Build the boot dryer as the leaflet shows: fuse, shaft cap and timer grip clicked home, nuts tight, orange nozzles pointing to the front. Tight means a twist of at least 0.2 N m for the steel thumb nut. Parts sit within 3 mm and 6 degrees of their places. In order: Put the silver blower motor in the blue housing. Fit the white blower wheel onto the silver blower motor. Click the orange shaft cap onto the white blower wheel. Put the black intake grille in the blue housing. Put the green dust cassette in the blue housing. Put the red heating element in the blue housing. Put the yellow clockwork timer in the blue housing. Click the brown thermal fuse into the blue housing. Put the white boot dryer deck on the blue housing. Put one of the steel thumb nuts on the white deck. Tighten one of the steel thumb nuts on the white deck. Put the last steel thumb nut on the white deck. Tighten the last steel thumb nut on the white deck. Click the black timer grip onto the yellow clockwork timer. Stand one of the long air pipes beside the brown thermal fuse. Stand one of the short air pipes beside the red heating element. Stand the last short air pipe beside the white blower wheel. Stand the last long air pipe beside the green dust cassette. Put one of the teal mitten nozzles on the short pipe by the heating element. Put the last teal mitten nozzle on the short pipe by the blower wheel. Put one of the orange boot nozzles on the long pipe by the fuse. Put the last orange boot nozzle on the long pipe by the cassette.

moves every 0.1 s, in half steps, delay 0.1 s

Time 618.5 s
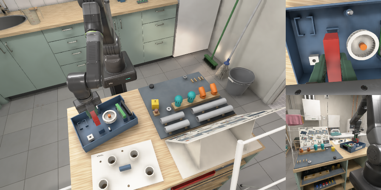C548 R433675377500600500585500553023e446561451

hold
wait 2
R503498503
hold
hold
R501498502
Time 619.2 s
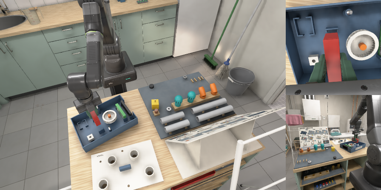C548 R434675378500600500585500553023e446561451

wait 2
R501526502
R501552502
R501548502
R502528501
R501518502
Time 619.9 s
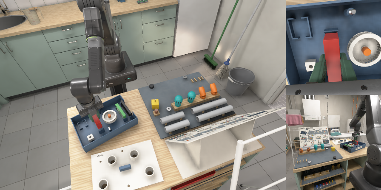C548 R434683378500600500585500553023e447563446

R499516504
R499510502
hold
hold
hold
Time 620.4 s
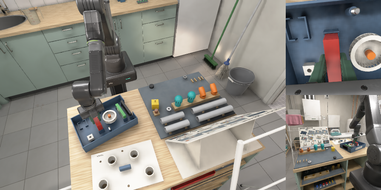C548 R434687377500600500585500553023e447565444

R501512504
R501526504
R501528502
R501518504
R501508504
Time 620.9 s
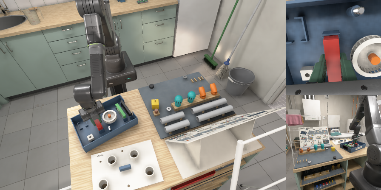C548 R434692377500600500585500553023e447567442

hold
hold
R501500504500500500511
hold
hold
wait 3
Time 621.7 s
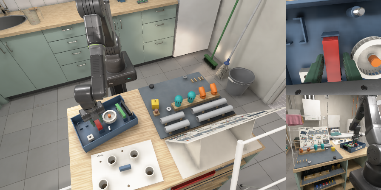C548 R434692378500600500585500553034e447567441

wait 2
R500464500
R505432503
R533426517500506500500
R565440529500514500520
R590462536500518500500
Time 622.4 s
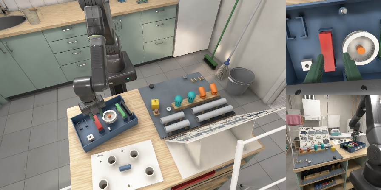C548 R439680380500600500586500550034e448562448

R603484541500520500500
R606496544500522500500
R606496544500522500500
R606496544501522498500
R604496544501520498500
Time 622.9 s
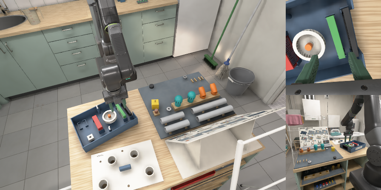C548 R466677390499600500595501533054e458557459

R604496544501520498500
R606496544501522498500
R606496544501522498500
R602498543501520498500
R597506540501520498500
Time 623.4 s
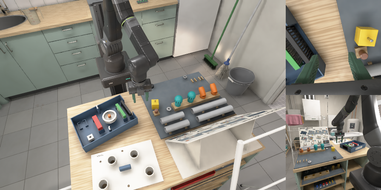C548 R495676402500600500599500513054e468556467

R586514535501518498500
R560524524501512498500
R529530514501506498500
R509520504
R501506502
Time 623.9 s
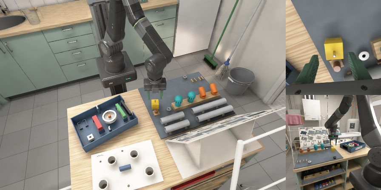C548 R511681408500600500600500501054e478559468

R499500502500500500500
R498498501
hold
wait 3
R496500501
hold
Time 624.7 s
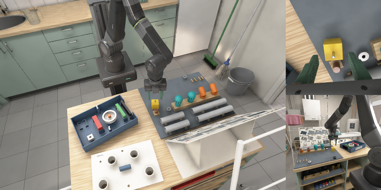C548 R511682408500600500600500501054e478559467

hold
hold
hold
R500504500
R500508500
R500510500
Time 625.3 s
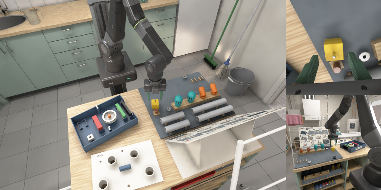C548 R511683408500600500600500501054e479559467

R499510502
R499510502
R499508502
R498508501
R498510501
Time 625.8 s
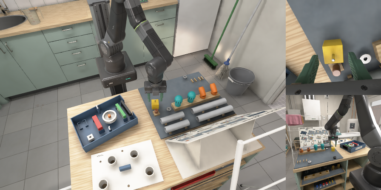C548 R511685408500600500600500501054e480561465

R498510501
R498510501
R498508501
R498508501
R499510502
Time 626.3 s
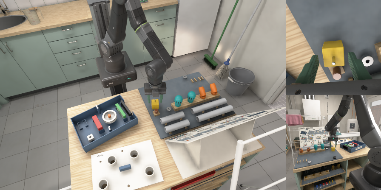C548 R511688408500600500600500501054e481562464

R499510502
R499508502
R498508501
R498510501
R498510501
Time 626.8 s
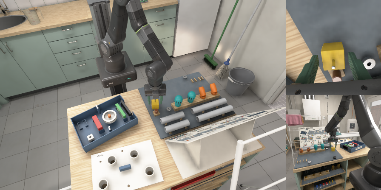C548 R511691408500600500600500501054e483563463

R499508502
R500506500
hold
R498500501
R498498501500498500471
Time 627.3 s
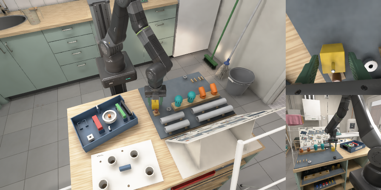C548 R511693408500600500600500501054e484564461

hold
hold
hold
hold
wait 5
R498486501
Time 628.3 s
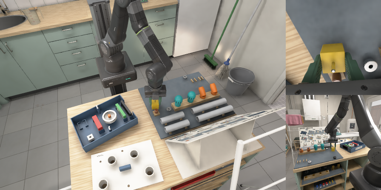C548 R511693408500600500600500502039e484564461

R496470501
R488444499
R472426495500496500500
R443426487500492500500
R415440478500488500500
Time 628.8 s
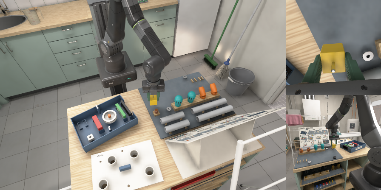C548 R507681407500600500600500505039e478559466

R398460471500484500500
R390478469500482500500
R388492471499482502500
R388500471499484502500
R388502469499484502500
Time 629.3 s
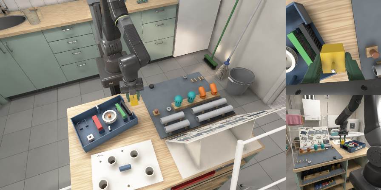C548 R480673399500600500598499519039e463555468

R388504469499482502500
R388504469499482502500
R388504469499482502500
R388504469499482502500
R388504471499484502500
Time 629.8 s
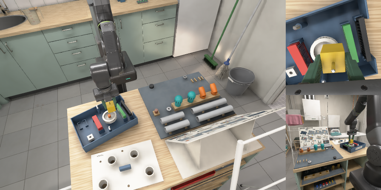C548 R450674390500600500594500535039e453556462

R388502471499484502500
R390502469500482500500
R394502470500484500500
R403504475499486502500
R426502481498488501500
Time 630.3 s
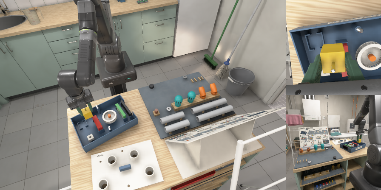C548 R421675382501600501587499549039e442559453

R450500487498492501500
R474500495499496502500
hold
hold
R501496502
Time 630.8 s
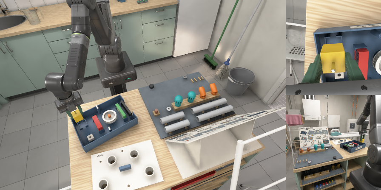C548 R412676379500600500585500553039e437562450

R501500502
R501522502
R502544501
R502552501
R501546502500498500500
R501532504
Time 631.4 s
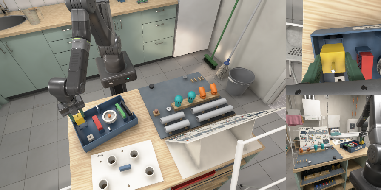C548 R412684379500600500585500553039e436564445

R501518502
R501512502
R501512502
hold
hold
